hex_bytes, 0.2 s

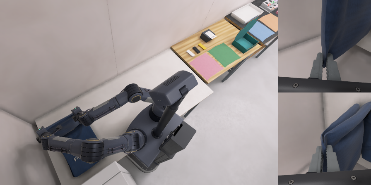R -406 1048 380, -60 69 40, 43 70 -58, 7. L -588 1047 245, -60 69 40, 42 70 -58, 7. Base. Camera 1355, 4 88 47, 100 -4 0

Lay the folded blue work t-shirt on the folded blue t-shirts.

7E28C47C47B78187FDF257F38D17BF7D580D801F26800800800
